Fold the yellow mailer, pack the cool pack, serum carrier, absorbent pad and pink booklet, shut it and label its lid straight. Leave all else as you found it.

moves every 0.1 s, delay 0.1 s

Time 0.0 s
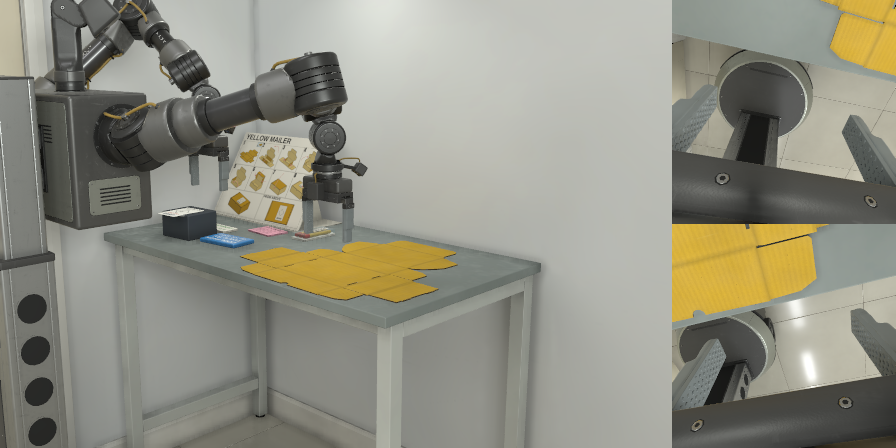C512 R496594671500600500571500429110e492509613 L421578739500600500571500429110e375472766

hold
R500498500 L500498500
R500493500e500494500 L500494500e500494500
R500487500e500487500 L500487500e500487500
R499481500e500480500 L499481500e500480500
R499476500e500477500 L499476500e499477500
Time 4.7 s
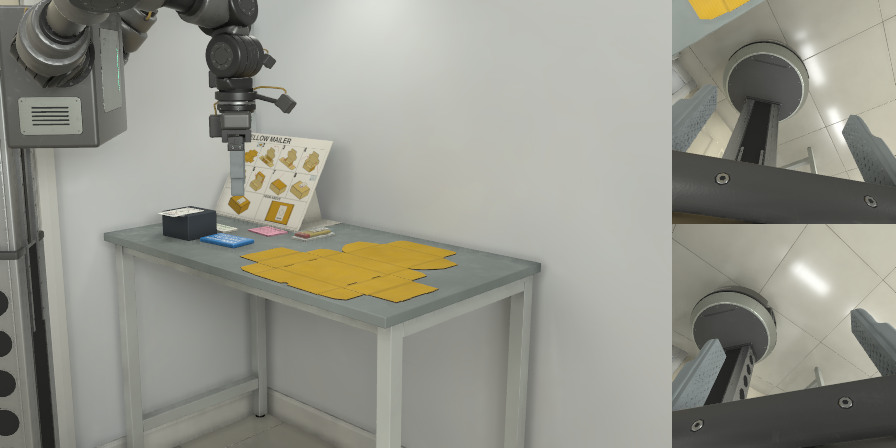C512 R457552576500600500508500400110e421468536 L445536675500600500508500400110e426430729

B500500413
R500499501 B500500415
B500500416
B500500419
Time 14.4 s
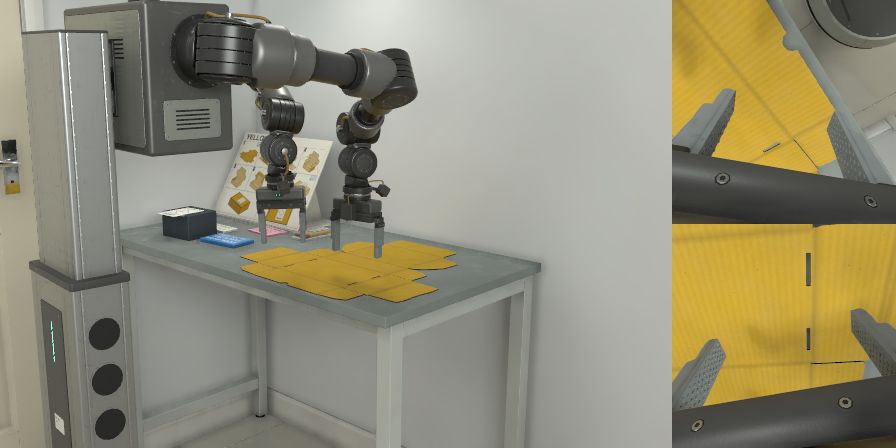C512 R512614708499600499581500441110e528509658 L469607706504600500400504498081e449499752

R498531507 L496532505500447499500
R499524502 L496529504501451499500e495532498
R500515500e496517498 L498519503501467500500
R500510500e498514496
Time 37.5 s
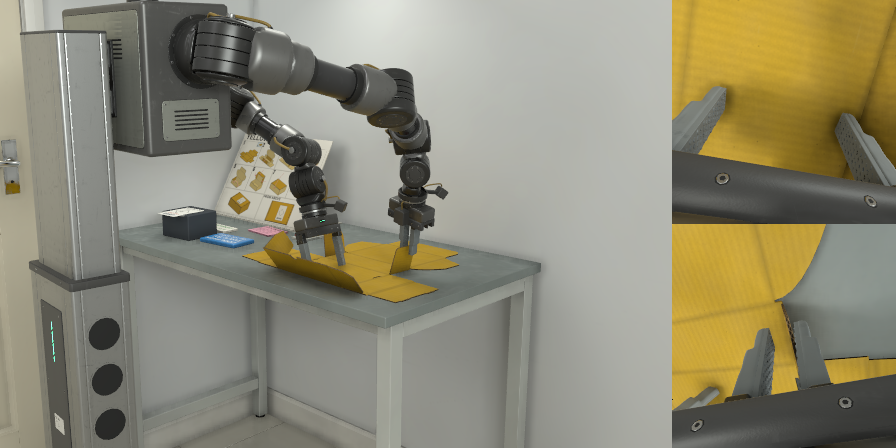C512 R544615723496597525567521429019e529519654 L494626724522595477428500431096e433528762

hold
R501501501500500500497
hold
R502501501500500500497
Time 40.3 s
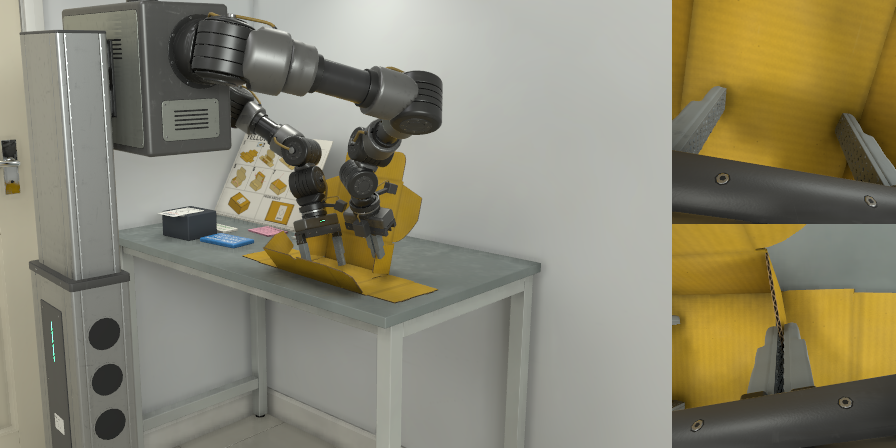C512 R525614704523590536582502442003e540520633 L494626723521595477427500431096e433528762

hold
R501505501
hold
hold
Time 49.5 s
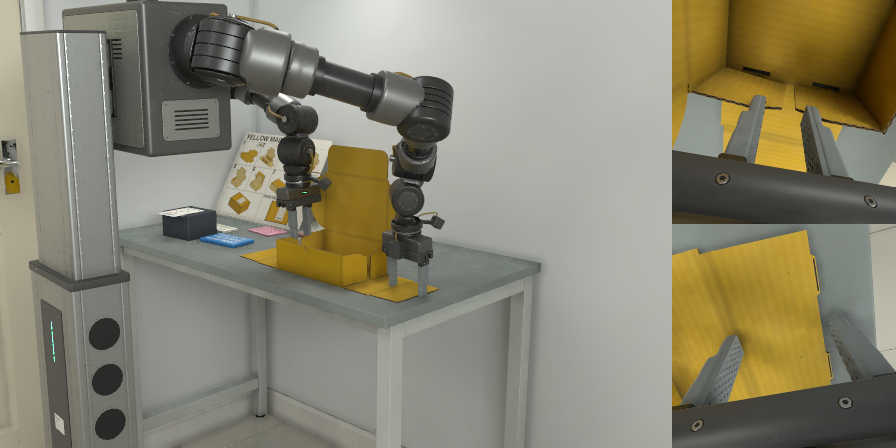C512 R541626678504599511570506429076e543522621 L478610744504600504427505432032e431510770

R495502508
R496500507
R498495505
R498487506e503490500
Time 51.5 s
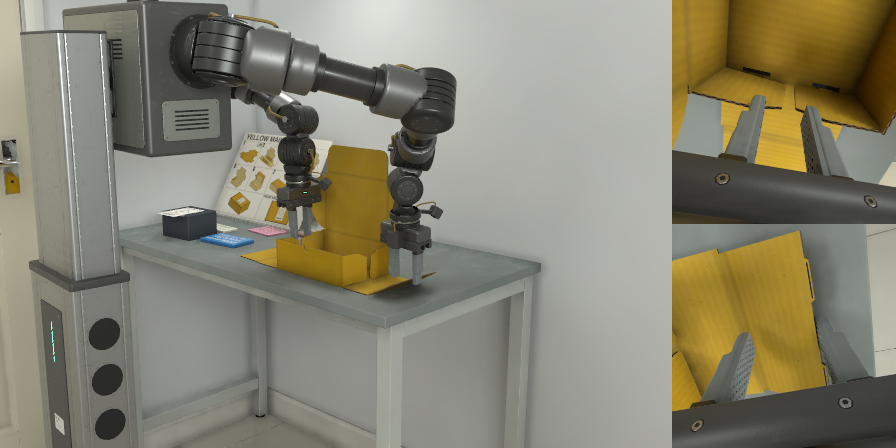C512 R539619680503599513570507429053e544517620 L478610744504600504427505432032e431510770

R483483522505499506490
R479491526
R477499528
R476505529
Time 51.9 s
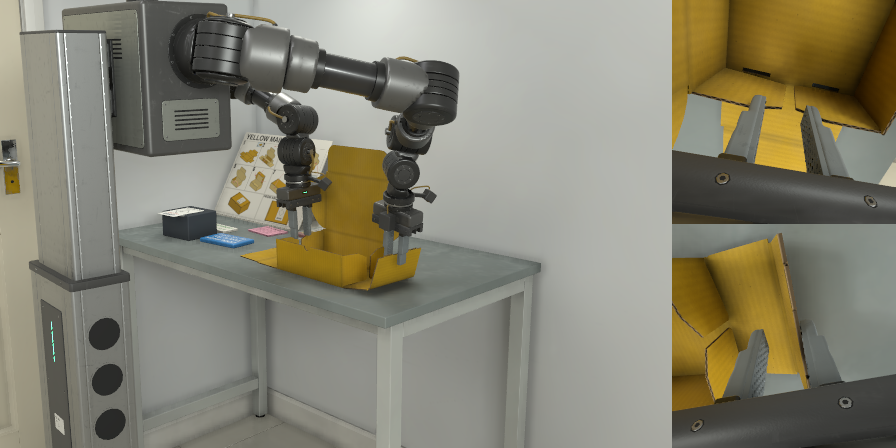C512 R532611687496598519570516431029e545514620 L478610744504600504427505432032e431510770

R482507523e493505521
R490505514501500501500e496502513
R507499496
R529490474503500503500
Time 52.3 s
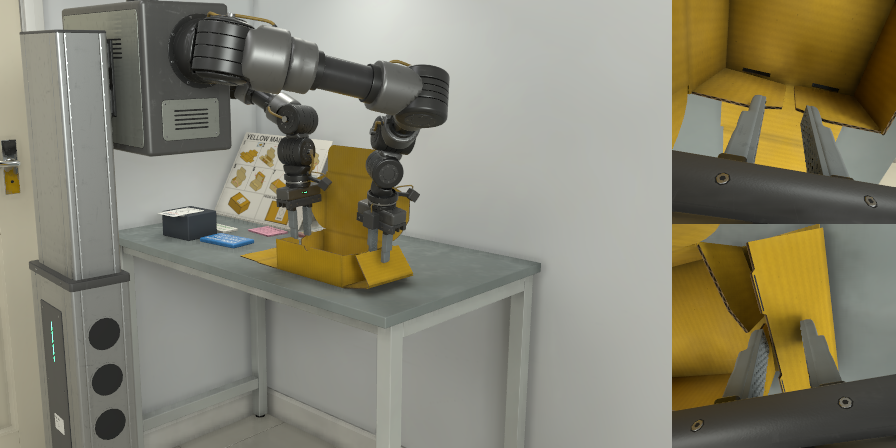C512 R525612694496598519570517431029e542516629 L478610744504600503427505432032e432510770

R543486458503500503495
R545490456
R539502462499500500480e506490466
R533516469496500497500e502498483
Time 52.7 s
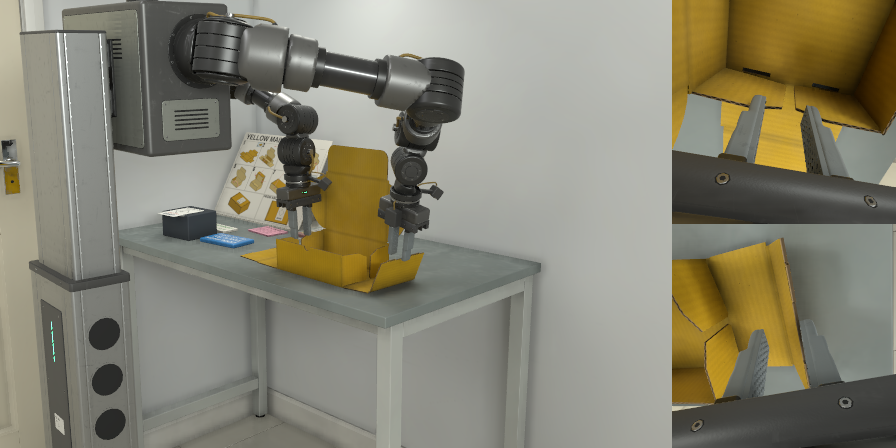C512 R538607681493597523570521432024e547512611 L478610744504600504427505432032e431510770

R523532478495500496497
R512547490496500497500
R502546499
R496529507499500499500
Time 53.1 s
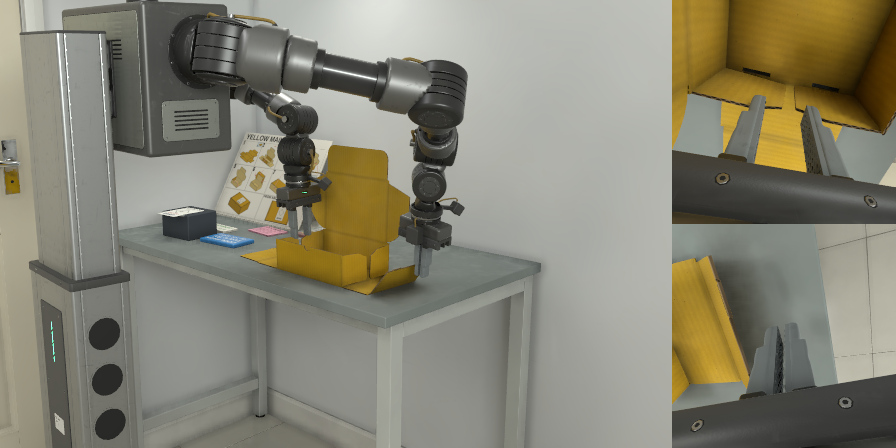C512 R548618671497598518571515431004e547516608 L478610744504600503427505432032e431510770

R490511514501500501500
R482504522504500504500
R478502527506500506500e497506508
R476501529507499507500e497505509
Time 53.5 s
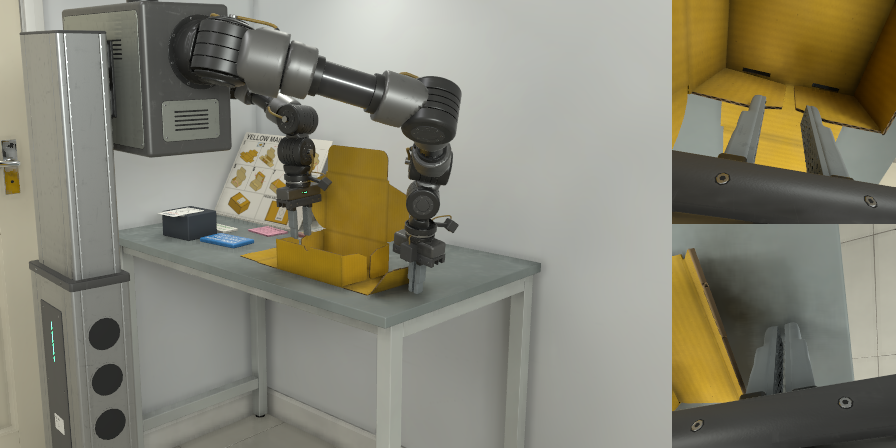C512 R543625675495598520570517431004e545522612 L478610744504600503427505432032e431510770

R480495525506499505510
R489486514
R497478507500500500529
R500475503497500498500
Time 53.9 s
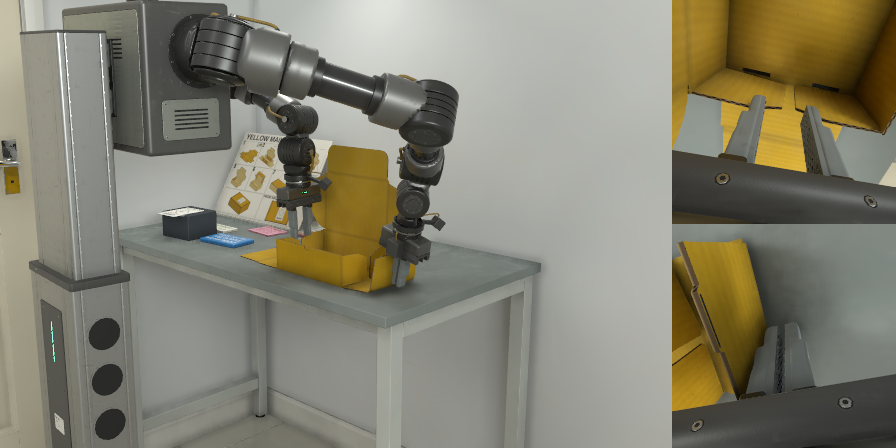C512 R535623684489596527569527433009e544523614 L478610744504600503427505432032e431510770

R498473506495500497532
R496472507494501496500
R494473510496501496531
R491476513
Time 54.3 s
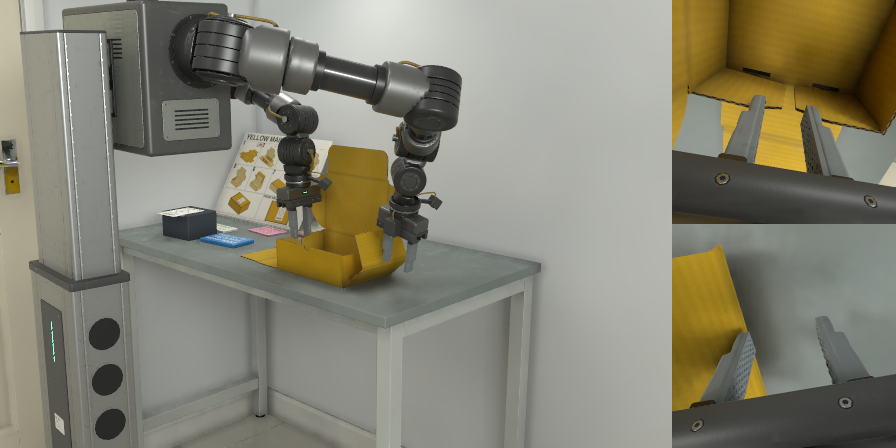C512 R535612684493597522570521432055e546516616 L478610744504600504427505432032e431510770

R486482518498500499520e499486519
R481491524e496492526
R479500529e493499529
R480507529500500499500
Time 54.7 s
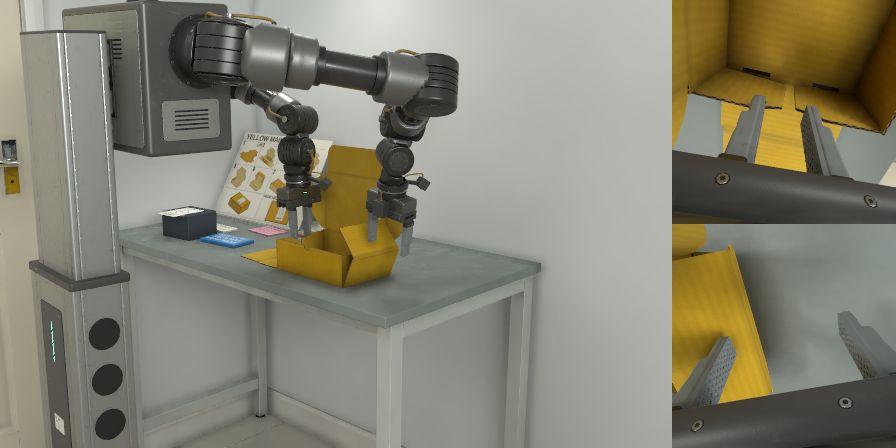C512 R529604690496598520570517431090e545511623 L478610744504600504427505432032e431510770

R485511527500500497500 L498515501498500503500
R491515524501501494500 L498515501496500506500
R498519522503501490491 L498514501495500506500
R502523520506501485500 L499514501496500504500
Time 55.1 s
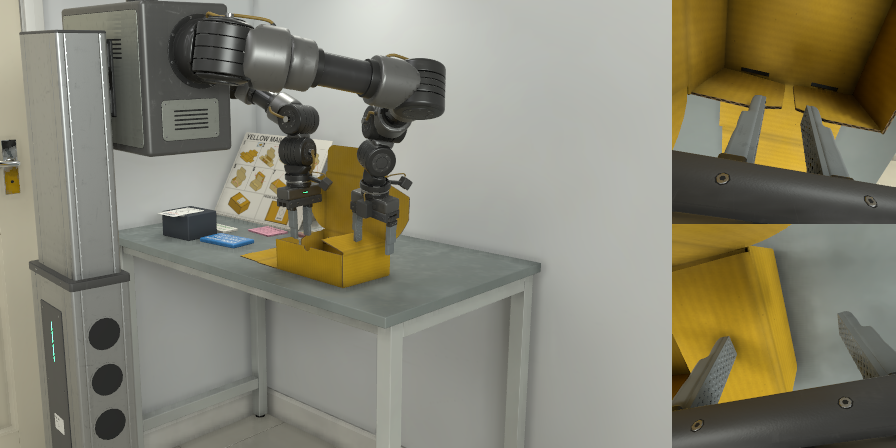C512 R522607700500598520571515431090e541514634 L478610744502600502427502432032e432510769

R505523517508502482468
R507521513508503482500
R509518509508503483469e492516507
R510516507507502485500
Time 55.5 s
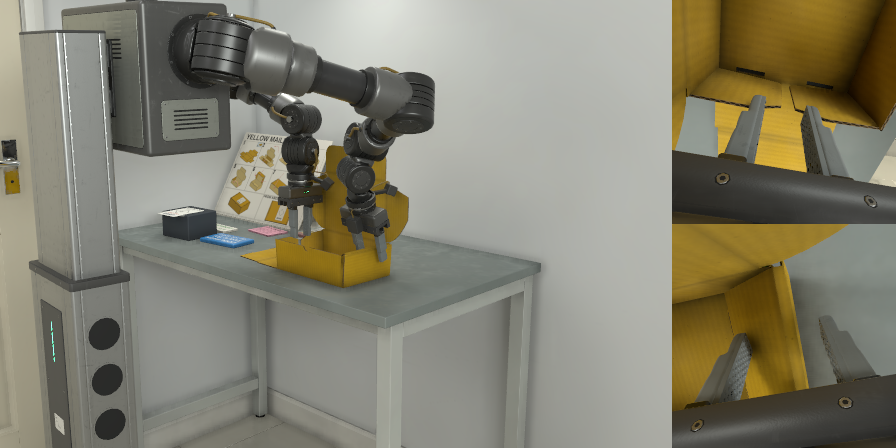C512 R522615707521593530571506430058e537521639 L478610744499600499427499432033e432510769

R510514505506502487469
R508515504504501491500
R507512502502501495487
R504508502501500499500
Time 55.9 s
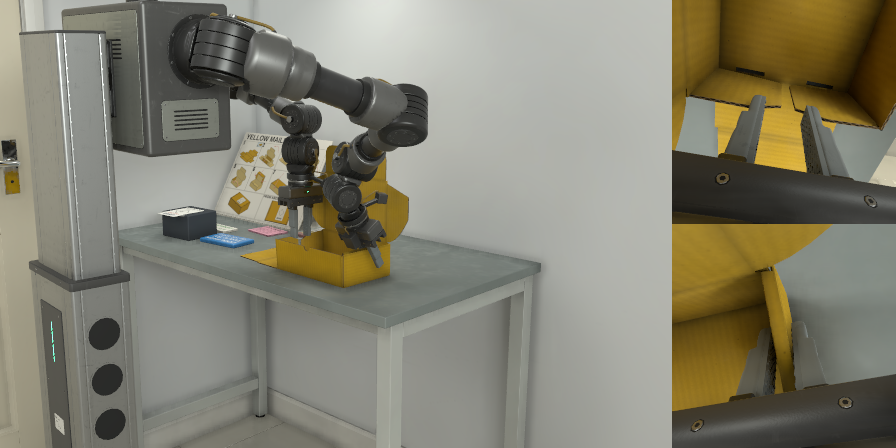C512 R525620709538585537570500429013e534527641 L478610744499600499427499432033e432510769

R502506502500500500497
hold
R502507502
R502510502
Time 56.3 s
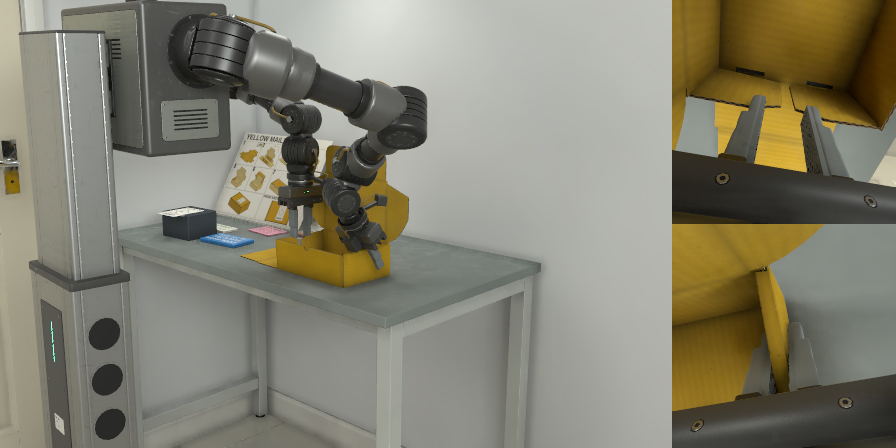C512 R525620709539584538570500429009e534527640 L478610744499600499427499432033e432510769

R502513502
R502516502
R502519502
R502521502
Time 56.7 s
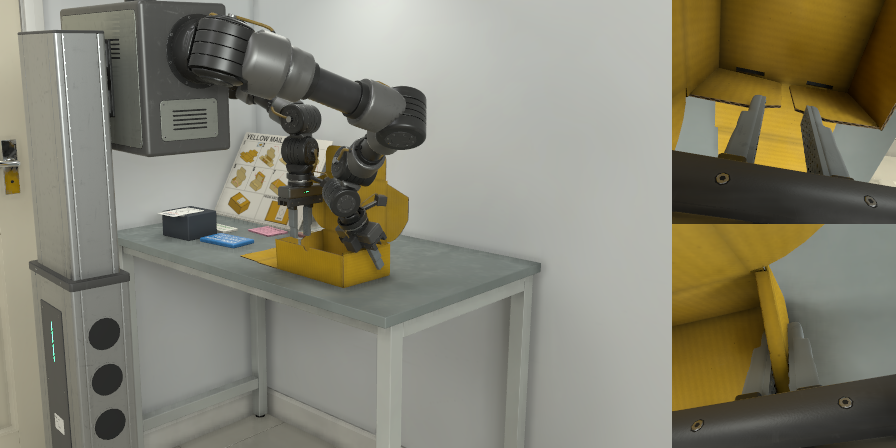C512 R525620709540583539570500429009e534528640 L477610744500600499427499432033e433510769

R502523502 L500515502
R502523501499500502506
R502522501
hold
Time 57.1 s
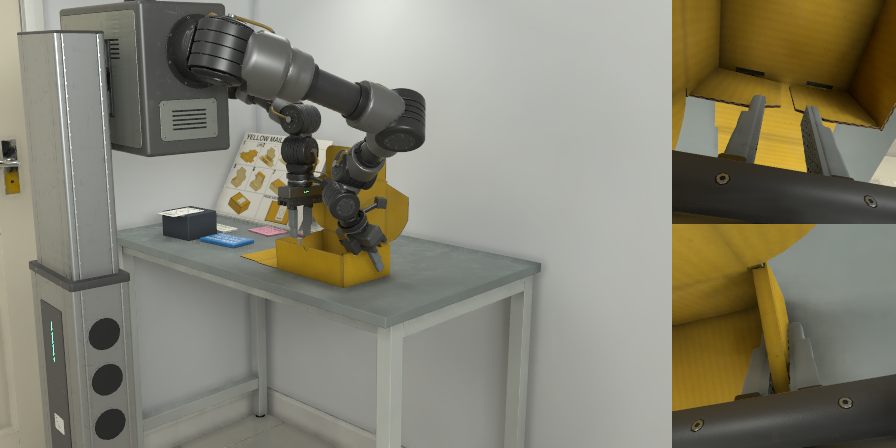C512 R525622709539583539570500429010e533529640 L477610744500600499427499432033e433510769

hold
hold
R502513502e498503502 L495499504501495500504
R502509502 L488487507503488498510e488488513
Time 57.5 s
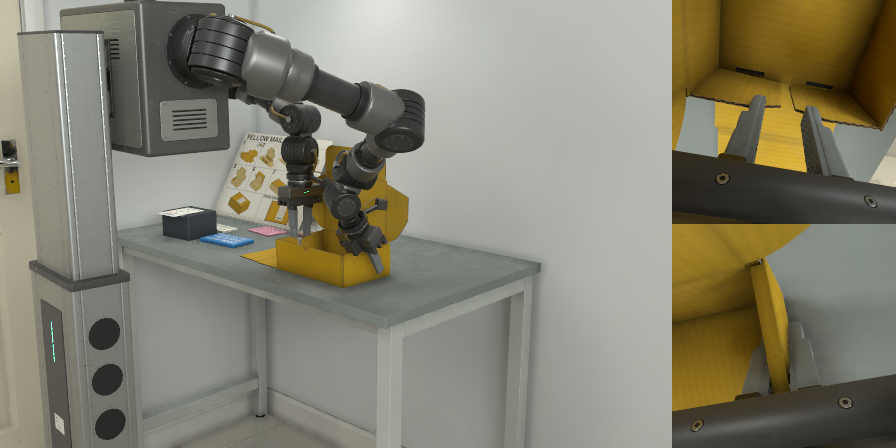C512 R525623709539584538570500429009e533529640 L477610744500600499427499432032e433510769

R502508502 L482488516502477498500e478490520
L478495525500469499509e474497521
L476504528498465500500
L479509527498465500507
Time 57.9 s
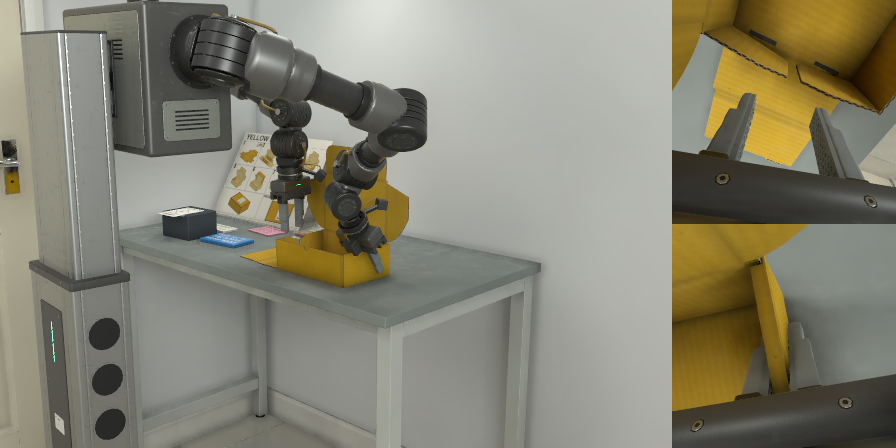C512 R525623709538584538570500429009e534528641 L470606749502600502449503414049e425507776

L483512523498465499500
L484514520498464498507
L487514516498464497500
L488515514498465497506
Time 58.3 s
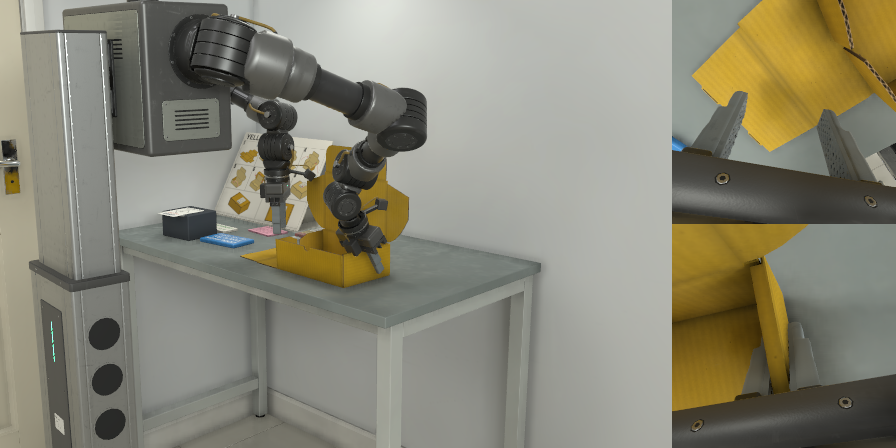C512 R525623709538584538570500429009e534528641 L462610758503600501496501400063e413512782

L490516513498465496500e478514507
L491517513499465496507
L491517512499465496500
L492516511499467496500
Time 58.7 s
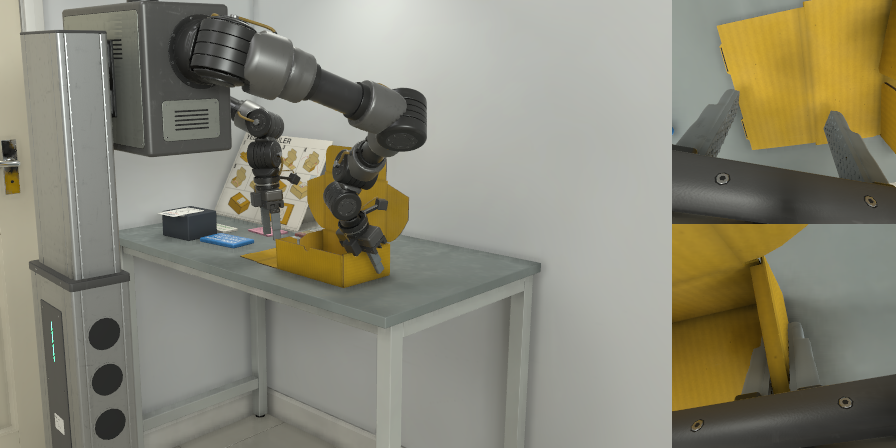C512 R525623709538584538570500429009e534528641 L457616763508600501544498410076e403518785

L495511508499478497500
L499505504
hold
hold
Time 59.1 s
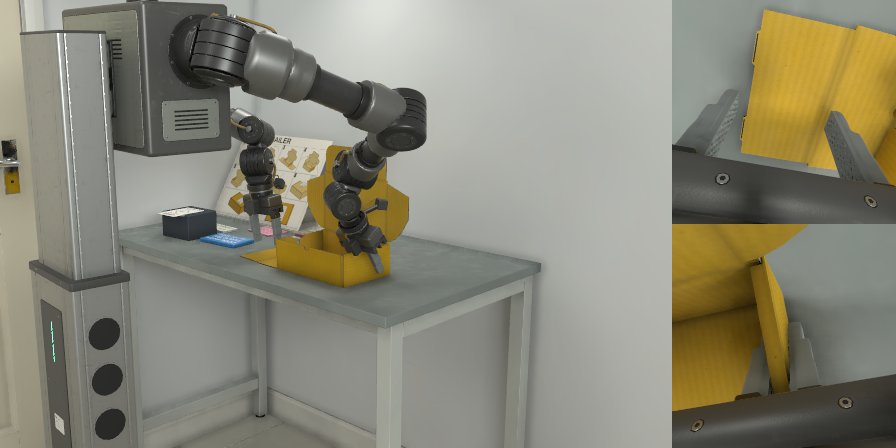C512 R525623709538584538570500429009e534528641 L454620766511599503570494429076e397523786

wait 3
L501501501
hold
hold
L501514500
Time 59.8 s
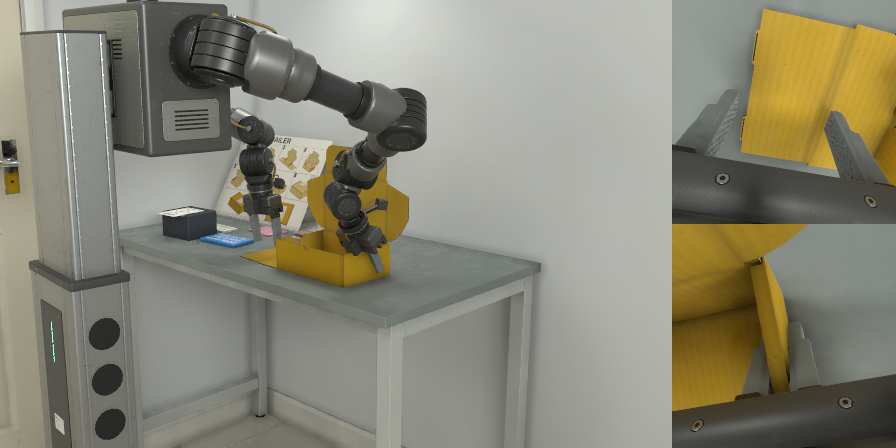C512 R525623709538584538570500429009e534528641 L454620766511599503570494428076e397523786

L501524499501500500500
L500524499
L502514499
L505506497e506499498
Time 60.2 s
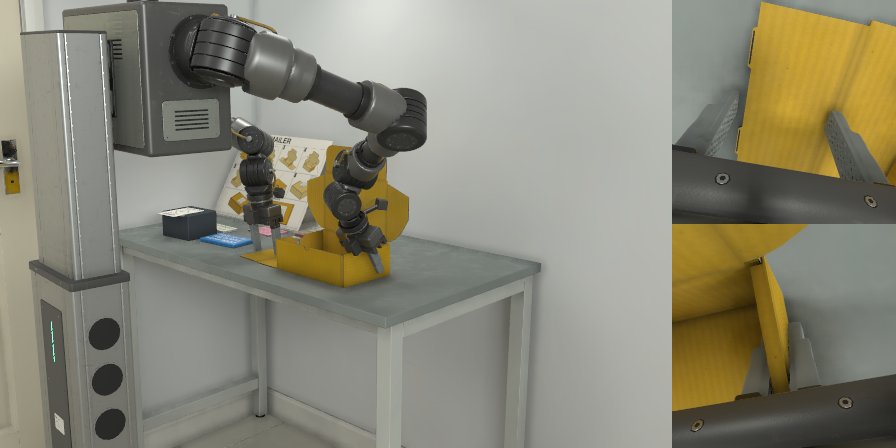C512 R525623709538584538570500429009e534528641 L454627766511599504570495428076e398527784

L507502494e509499497
L507501494
L505498497
L505490498
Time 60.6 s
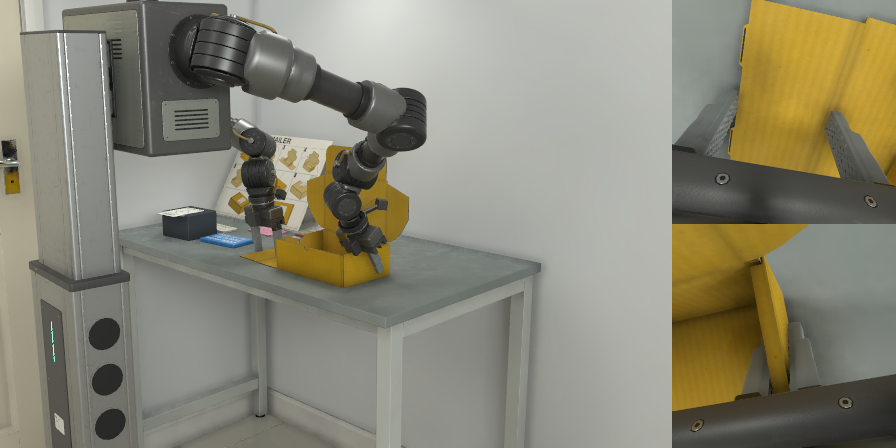C512 R525623709538584537570500429009e534528641 L455627764511599505570496428077e400527783

L506483497
L508477494
L511474491
L515473487
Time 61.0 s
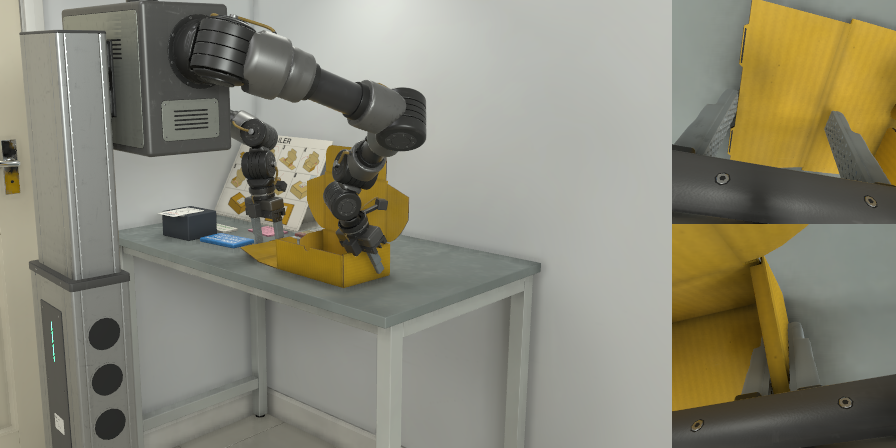C512 R525623709538584537570500429009e534528641 L456620763511599505570496429077e401524784

L516478486
L504496499
L489517514e484504505
L485536519
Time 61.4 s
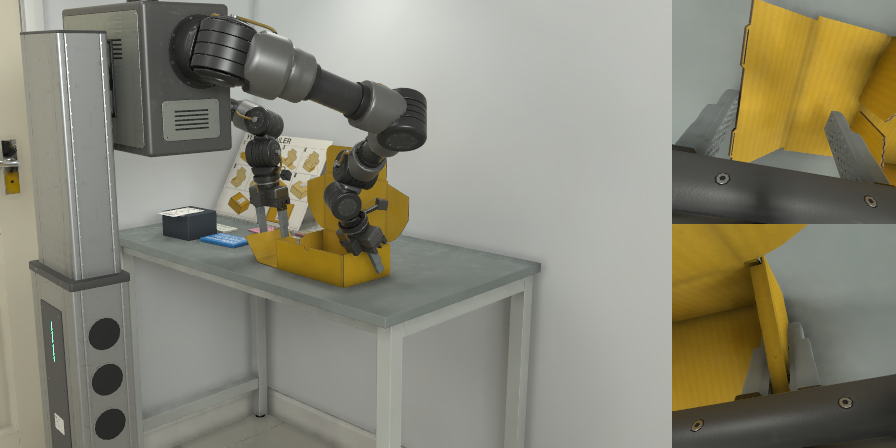C512 R525623709538584538570500429009e534528641 L458614761511599505570496428076e404520784

L491541512
L499529502
L506509496500500500494
L507492496
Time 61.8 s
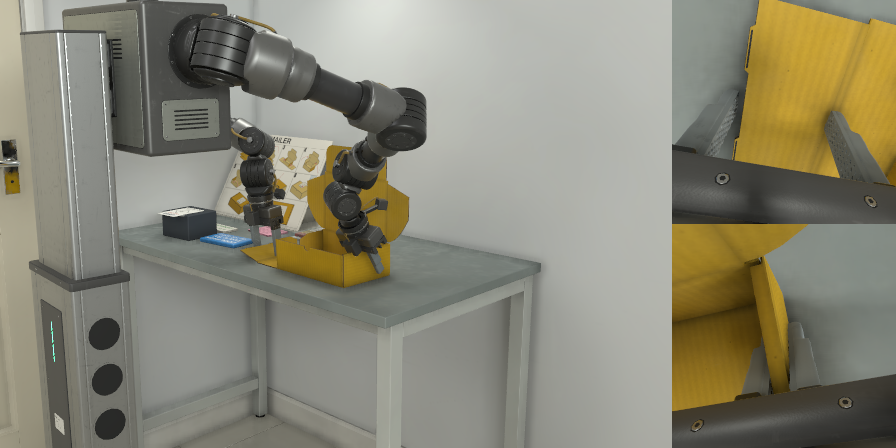C512 R525623709538584537570500429009e534528641 L455627765511599504569495428076e399527784

L504483498499500500479
L506474496497501498500
L510469491495501495478
L513472488494501495500
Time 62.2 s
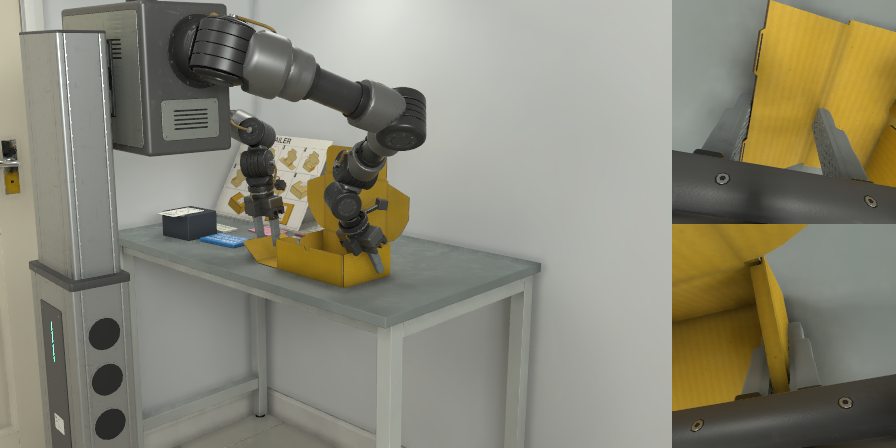C512 R525623709538584537570500429009e534528640 L456619764513599503569493428047e399523785

L518478484493501494490e498489504
L522487479
L525494476497501498500
R502507502 L526502474
